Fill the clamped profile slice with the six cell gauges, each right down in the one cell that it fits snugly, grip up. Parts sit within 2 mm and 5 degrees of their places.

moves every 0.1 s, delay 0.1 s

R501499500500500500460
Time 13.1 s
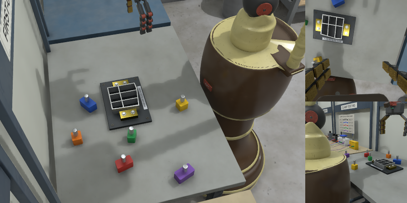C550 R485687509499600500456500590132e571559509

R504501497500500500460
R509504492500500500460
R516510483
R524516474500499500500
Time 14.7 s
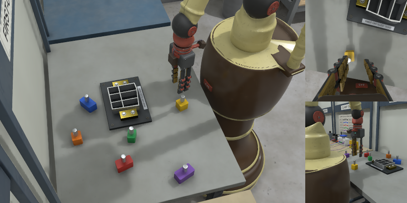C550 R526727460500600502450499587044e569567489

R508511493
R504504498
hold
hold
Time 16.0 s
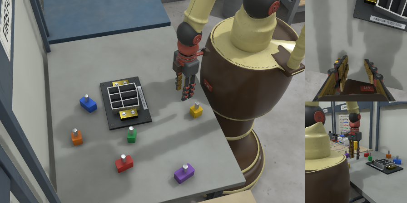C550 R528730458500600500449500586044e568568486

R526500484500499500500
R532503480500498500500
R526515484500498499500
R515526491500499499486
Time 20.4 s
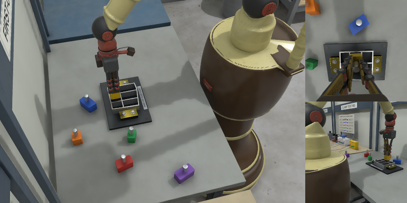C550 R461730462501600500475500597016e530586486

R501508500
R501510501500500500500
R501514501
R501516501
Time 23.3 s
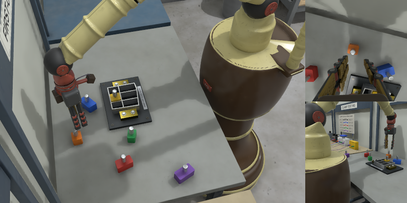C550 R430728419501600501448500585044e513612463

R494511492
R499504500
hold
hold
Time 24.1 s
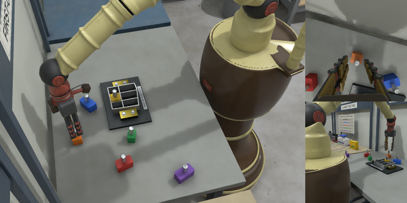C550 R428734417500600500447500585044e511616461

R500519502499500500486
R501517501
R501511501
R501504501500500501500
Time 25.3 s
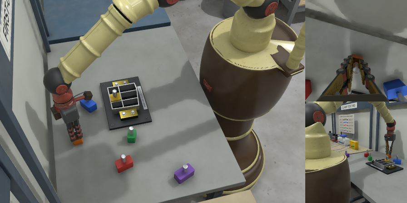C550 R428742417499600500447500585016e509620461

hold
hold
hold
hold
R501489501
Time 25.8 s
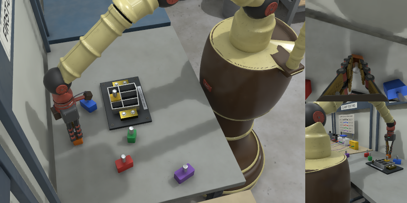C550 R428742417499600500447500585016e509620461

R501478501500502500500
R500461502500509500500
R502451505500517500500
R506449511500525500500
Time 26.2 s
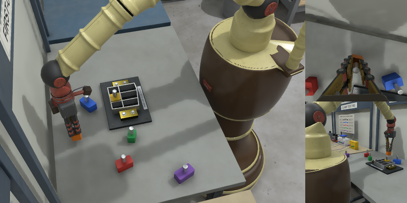C550 R428729417499600500458500591016e512612463

R511456519500531499500
R516468529500534499500
R519478537500534499500
R522488542500534499500
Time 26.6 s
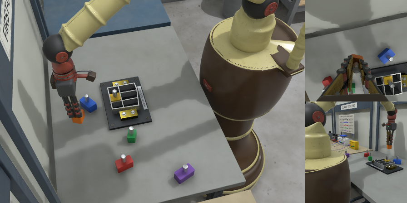C550 R434715428499600499504501600016e519598470

R524494543500534499500
R524498543501534499500
R524498542501533499500
R524498543501533499500
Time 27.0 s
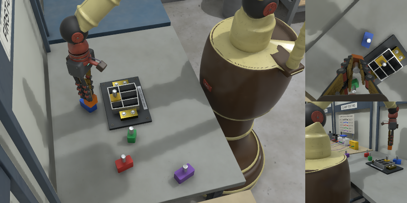C550 R444714446500600499551501586016e526588480

R524498543501533500500
R526499545501532499500
R526503546500529499500
R522516539500518499500
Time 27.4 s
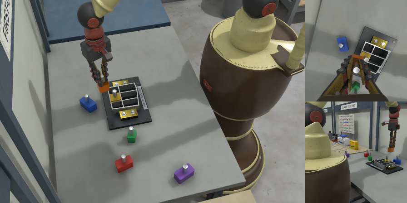C550 R454715464500600499584501554016e533580489

R517529530501508500500
R510532516
R504525505
R501511500
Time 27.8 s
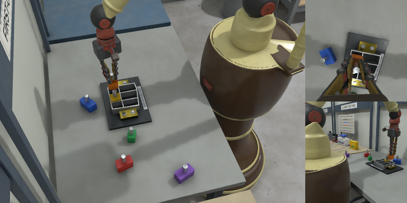C550 R458727472500600500588500547016e530584491

R502502500
hold
hold
hold
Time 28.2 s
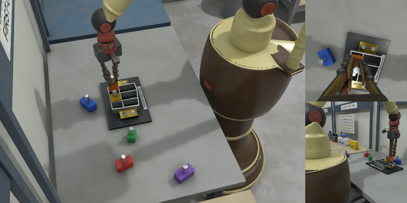C550 R459728472500600500588500548016e530584491

hold
R500501501
R500504503500499500500
R500509503
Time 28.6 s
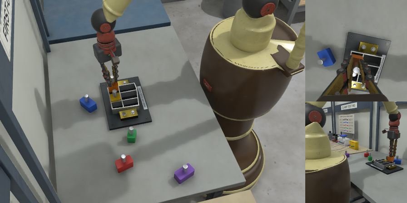C550 R458729473500600500588500548016e530585491

R500511501
R501514500
R501514500
R501515500
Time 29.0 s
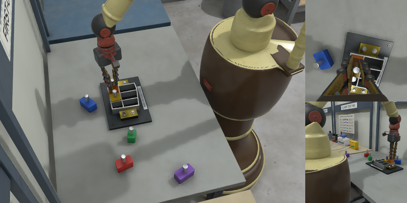C550 R458735473500600500588500548016e526588490

R501513500
R501508500499500500500
hold
hold
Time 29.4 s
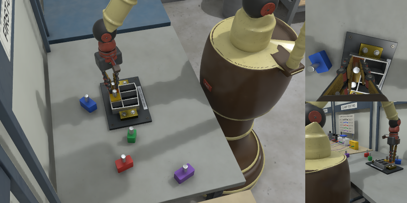C550 R458739473500600500588500548016e525590490

R501501500500500500510
hold
hold
hold
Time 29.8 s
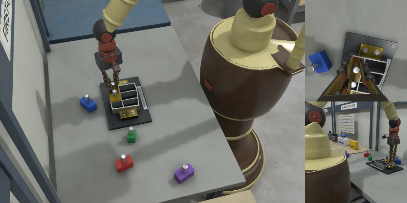C550 R458739473500600500588500548019e525590490

hold
hold
R502501501
R502495501
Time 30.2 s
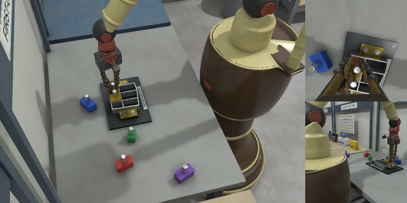C550 R458739473500600500588500548025e525590490

R502486501500500500518
R501472501500499500500
R498463499500498500500
R484465491500493500500
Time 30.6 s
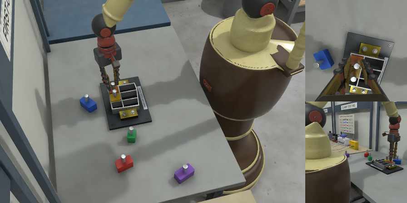C550 R458729473500600500587500549026e529585491

R469474481500487499500
R458488474500484499500
R454499472500484500500
R462509477500486500500
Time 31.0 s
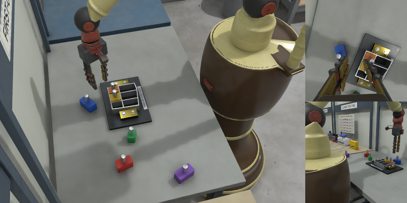C550 R442723463501600500575500566044e522591487

R472515483500489500500
R485517491500493501500
R493515496
R499509499
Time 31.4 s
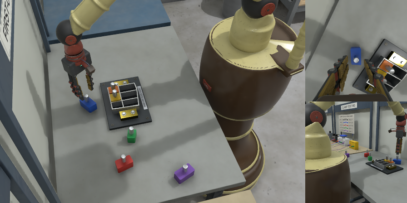C550 R433730458501600501567499574044e515600483

hold
hold
hold
hold
hold
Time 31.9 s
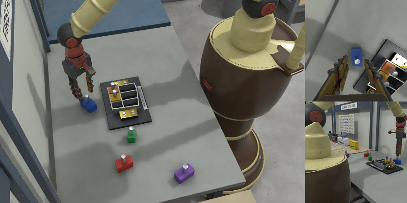C550 R433731458500600500567500574044e514600483

R502498501
hold
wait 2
R501504501
R501510502499500500500
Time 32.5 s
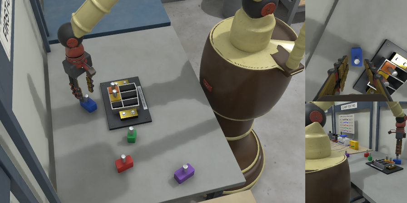C550 R433731458500600500567500574044e514600483

R501517502
R501519502499500500486
R502517502
R501511501500500501500
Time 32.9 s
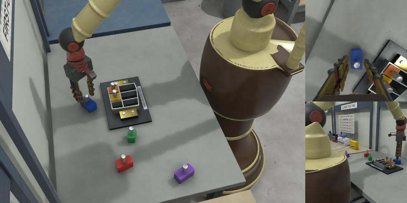C550 R433739459501600499567500574044e512605483

R501505501
hold
hold
R501499500500500500490
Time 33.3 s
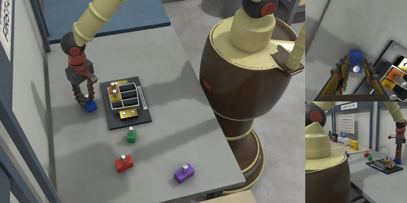C550 R433741459500600500567500574035e511605483

R501499500500500500490
R501500500500500500474
hold
hold
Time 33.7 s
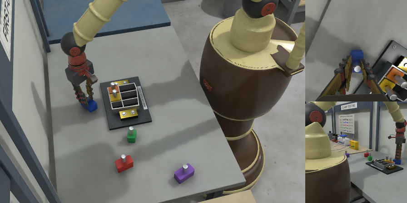C550 R433742459500600500567500574020e511606482

hold
hold
hold
hold
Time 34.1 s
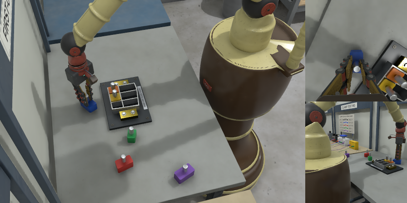C550 R433742459500600500567500574019e511606482

hold
R501490501
R501479501
R500464500
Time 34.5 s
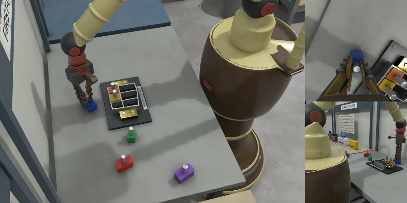C550 R433740459500600500567500574019e513603483

R502453500500499500500
R504446501500493500500
R509447502500485500500
R521461504500477499500
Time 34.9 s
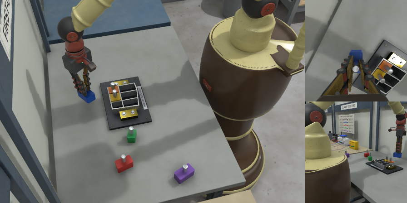C550 R434721459499600499562501579016e520592485

R534475505500472499500
R542489507501469499500
R544494507501469500500
R545498507500469499500
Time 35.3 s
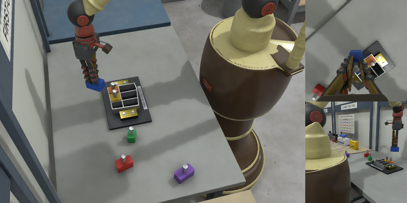C550 R448712461499600500525500597016e532581488

R545498508500469499500
R547500509500471499500
R546505508500475499500
R534520505500485499500
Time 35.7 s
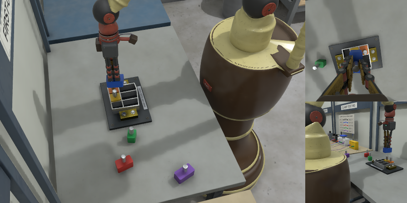C550 R468713464499600500482500598016e544574490

R518534503
R506534502
R501524501
R501509501
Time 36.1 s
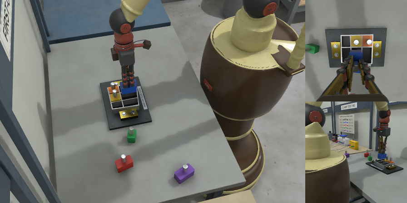C550 R474726465501600500473500596016e540579488

R503501502
hold
hold
R500504501
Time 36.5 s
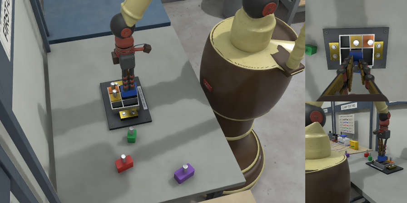C550 R475727465500600500474500596016e540579488

R500509502
R500510502
R500507501499500501500
R501509501
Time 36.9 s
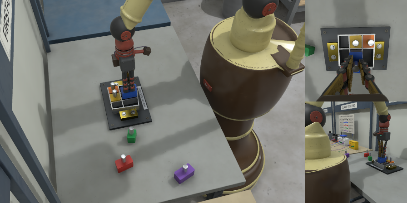C550 R474731466500600500474500596016e537581488

R501513501
R501515501
R501514501
R501507501
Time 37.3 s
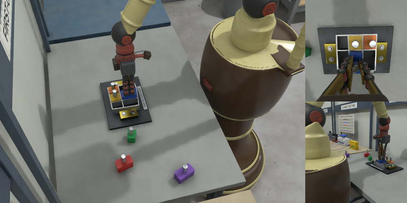C550 R474738466500600500474500596016e534585486

R501501501
hold
hold
R501501501500500500510
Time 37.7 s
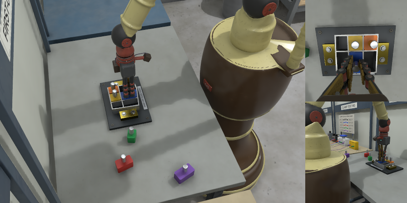C550 R474739466500600499474500596016e533585486

hold
hold
hold
hold
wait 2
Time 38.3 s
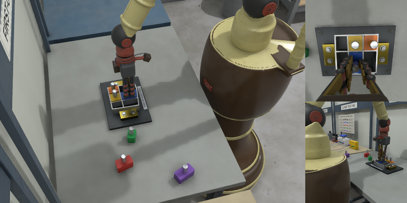C550 R474739466500600499474500596025e533585486

hold
R501496500
R501489500
R501477500500500500518
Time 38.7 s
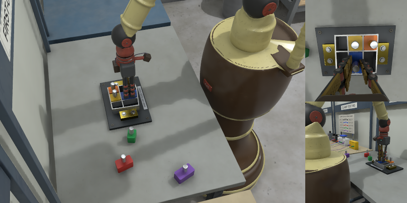C550 R474738465500600499474500596026e534584487

R502465498
R503462485
R504470466500501500500
R505482451501502499500
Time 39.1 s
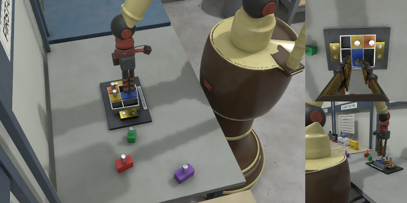C550 R475725461499600499474501597027e542578486

R505492444501502499500
R506499443500502500500
R506503444500502500500
R506506449
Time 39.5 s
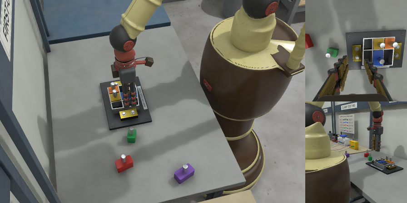C550 R477723438500600501477499597044e542581474

R505512456499501500500
R504516469
R503517484
R501512495
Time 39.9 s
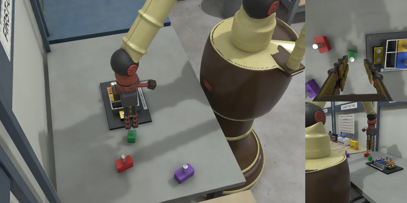C550 R479729420500600502478498598044e540587465

R501505500
hold
hold
hold
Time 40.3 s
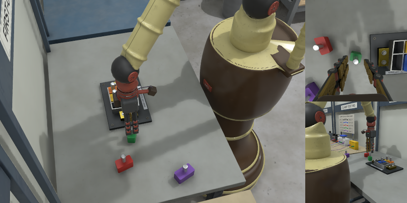C550 R479731420500600501478499598044e539588464

hold
hold
R500498502
R500498502
hold
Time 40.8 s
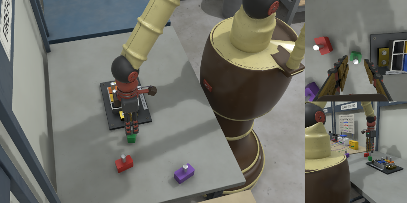C550 R479731420500600501478499598044e539588464

hold
R500504500499501500500
R500511500
R500517501
R499519500500500500486
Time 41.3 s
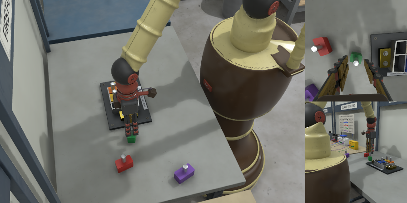C550 R479736419500600500479500598044e537591463

R500518501
R501513501
hold
hold
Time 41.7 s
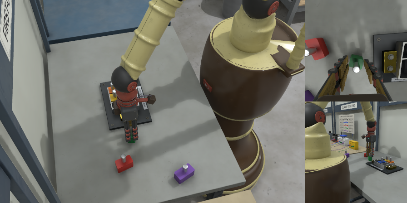C550 R478741419500600500479500598038e535594461

R501500502
R501499501499500500470
hold
hold
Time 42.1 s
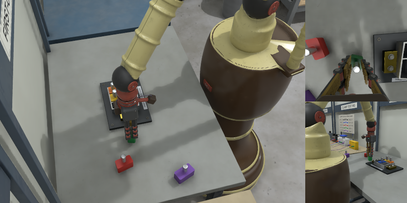C550 R479742419500600499479501598020e535594461

R500499502
hold
hold
hold
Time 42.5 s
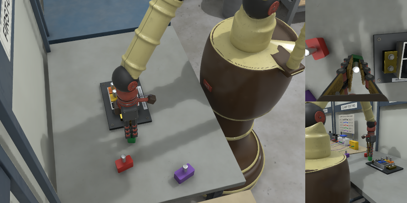C550 R479742419500600499479501598016e535594462

hold
hold
hold
R501490501
R500479501500502500500
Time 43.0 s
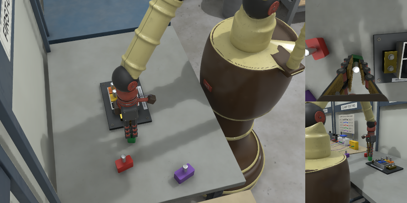C550 R479741419500600500479500598016e535594462

R499467503500511500500
R499463507500521500500
R496464512500527500500
R492469517500531500500
